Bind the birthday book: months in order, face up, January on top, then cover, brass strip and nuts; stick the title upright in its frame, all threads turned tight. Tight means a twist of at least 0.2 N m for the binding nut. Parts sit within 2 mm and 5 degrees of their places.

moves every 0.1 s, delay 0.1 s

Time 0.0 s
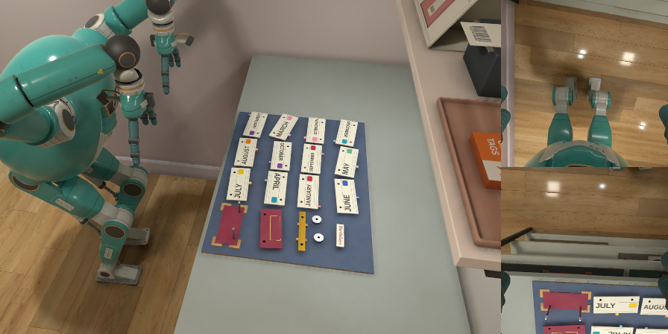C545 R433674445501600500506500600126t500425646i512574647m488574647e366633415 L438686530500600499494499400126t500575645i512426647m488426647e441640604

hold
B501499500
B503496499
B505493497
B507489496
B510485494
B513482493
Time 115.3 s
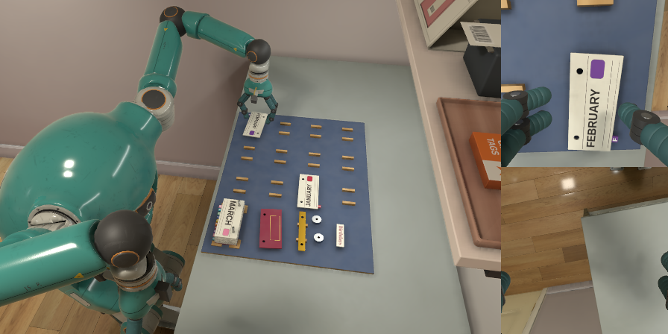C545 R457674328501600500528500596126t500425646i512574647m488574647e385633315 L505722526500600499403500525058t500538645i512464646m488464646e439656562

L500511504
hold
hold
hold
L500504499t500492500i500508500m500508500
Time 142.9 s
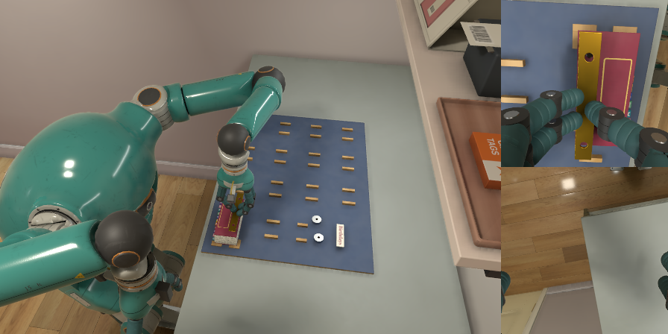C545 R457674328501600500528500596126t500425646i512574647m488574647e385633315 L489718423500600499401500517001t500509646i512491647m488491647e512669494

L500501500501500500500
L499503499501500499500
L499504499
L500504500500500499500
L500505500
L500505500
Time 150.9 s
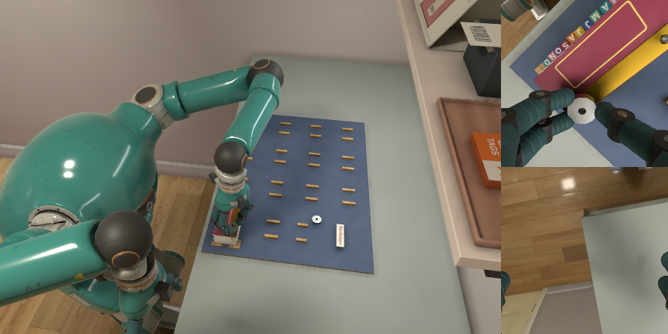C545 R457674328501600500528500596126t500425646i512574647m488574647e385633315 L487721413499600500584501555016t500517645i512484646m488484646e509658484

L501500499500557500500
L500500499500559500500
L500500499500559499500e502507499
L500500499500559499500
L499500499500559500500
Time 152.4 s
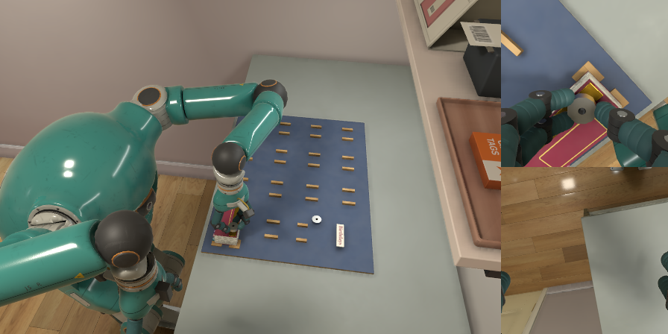C545 R457674328501600500528500596126t500425646i512574647m488574647e385633315 L486721412500600499411500455016t500517645i512484646m488484646e512672482

L500500501500559500500
L500500501500559500500
L500500501500560500500e500502500
L500500501500560500500e499492502
L501500501500559500500
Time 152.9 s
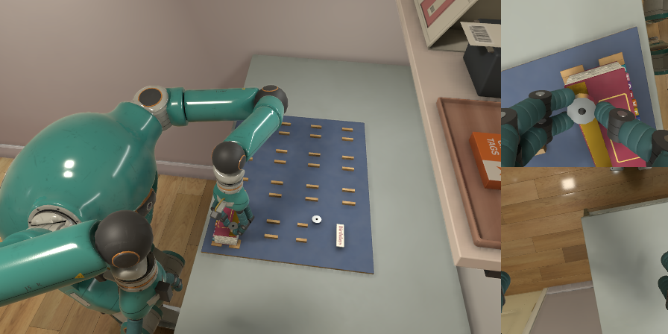C545 R457674328501600500528500596126t500425646i512574647m488574647e385633315 L486721413500600499420501560016t500517645i512484646m488484646e513676482

L501500501500559500500e500501501
L501500500500558500500
L501500500500548500500
L501500500501536500500
L500500500501520500500
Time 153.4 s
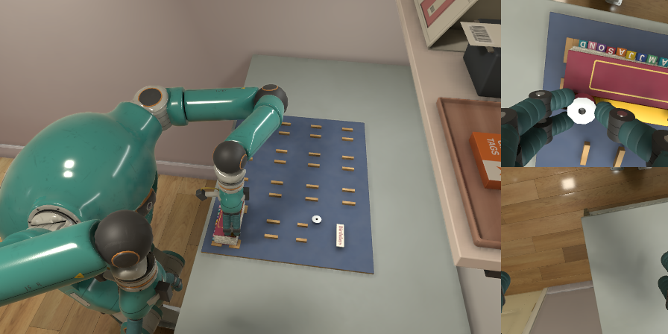C545 R457674328501600500529500596126t500425646i512574647m488574647e385633315 L486721413500600499504501600016t500517645i512484646m488484646e513676482

L500500500
L500500500500501500500
hold
Lt500489496i500509497m500509497
Lt500496499i500504499m500504499
L500499500500499500500t500501500i500499500m500499500
L500499500500489500500t500502500i500498500m500498500
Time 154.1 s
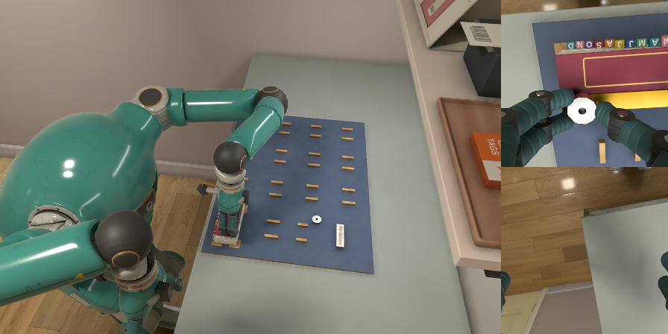C545 R457674328501600500528500596126t500425646i512574647m488574647e385633315 L486721413500600499529501596017t500517645i512483646m488484646e513677482

L500499501500476500500t500503500i500497500m500497500
L499500500500461500500i500497500m500497500
L499500500500449500500e499490502
L499500499500443500500
L499499499500441500500t500501500i500499500m500499500
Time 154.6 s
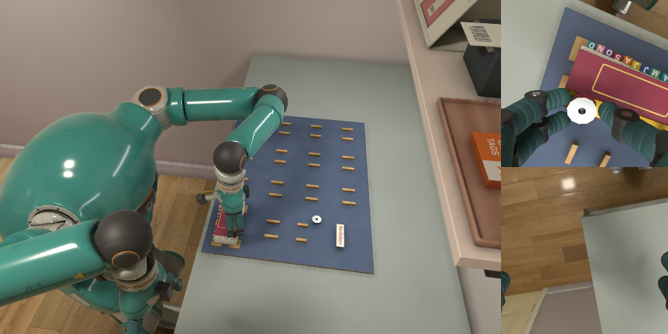C545 R457674328501600500528500596126t500425646i512574647m488574647e385633315 L486721413500600499484501599024t500521645i512480646m488480646e513675482

L499500499500440500500t500502500m500499500
L499500499500440500500i500499500
L499500499500440500500
L500499499500441500500e499489501
L501500499500441500500
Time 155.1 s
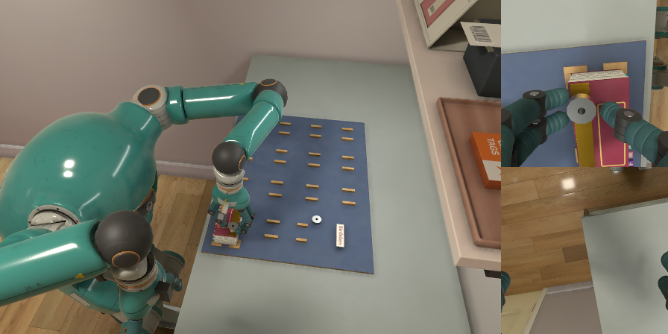C545 R457674328501600500529500596126t500425646i512574647m488574647e385633315 L486721412500600499402500520027t500523645i512478646m488479647e512671482

L501500499500441500500
L500500499500441500500
L501500499500441500500e498490501
L501500499500441500500
L501500499500441500500
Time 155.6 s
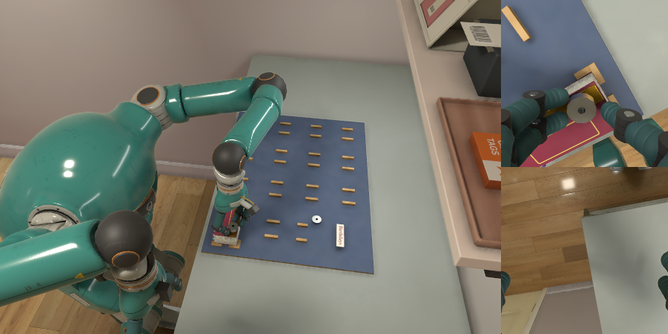C545 R457674328501600500528500596126t500425646i512574647m488574647e385633315 L486721412499600499430499428027t500523645i512478646m488478647e511666483

L501500500500441500500
L502499500500441500500e497489501
L501500501500441500500
L501500501500440500500
L501500501500441500500e496488500
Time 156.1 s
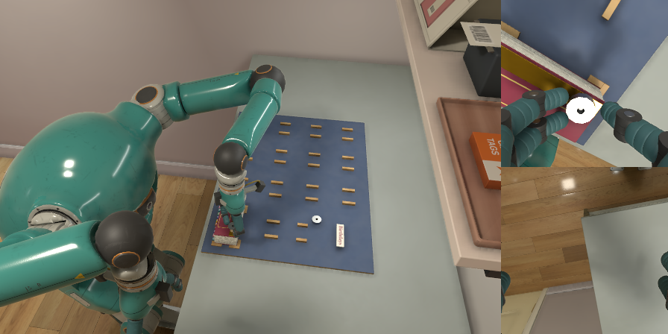C545 R457674328501600500529500596126t500425646i512574647m488574647e385633315 L487721412500600499543499410028t500523645i512478646m488478647e510661483

L500499501500441500500
L500499501500441500500
L500500501500441500500
L500500501500441500500e496488501
L500500501500442500500
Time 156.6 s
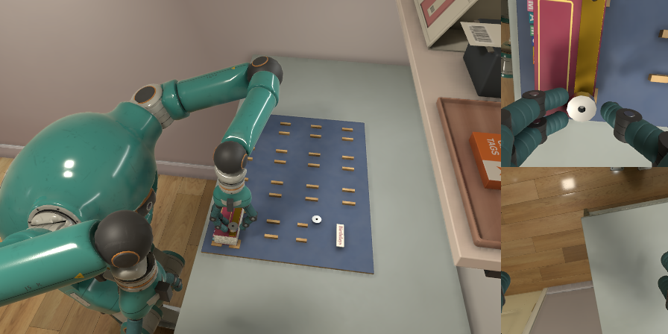C545 R457674328501600500528500596126t500425646i512574647m488574647e385633315 L487721412500600499600500499028t500523645i512478646m488478647e508655484

L500500501500452500500
L499500501500465501500
L499500501500480500500
L500500500
L500500500500499500500
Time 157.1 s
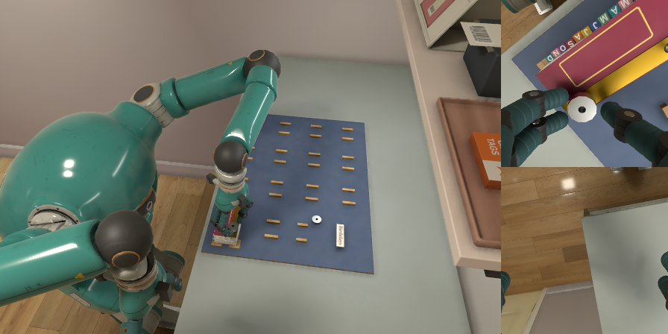C545 R457674328501600500529500596126t500425646i512574647m488574647e385633315 L487721413500600499573501569028t500523645i512478646m488478647e507651485

hold
Lt500497500i500503500m500503500
L500501500t500495500i500505500m500505500
L500502500
Lt500495500i500505500m500505500
L500501500500501500500t500495500i500499500m500500499
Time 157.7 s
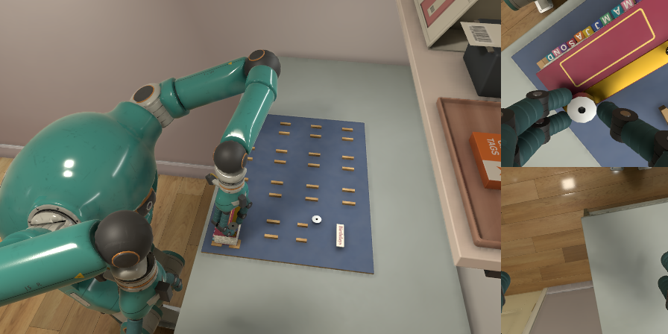C545 R457674328501600500528500596126t500425646i512574647m488574647e385633315 L487721413500600499572501569021t500520645i512481646m488481647e507651485

L500500500500511500500t500495498i500504499m500504499
L500500500500524500500t500490496i500508497m500508497e501503500
L500500499500540500500t500485493i500514495m500513496
L500500499500552500500i500513495
L501500499500557500500t500485494m500513496e503509498
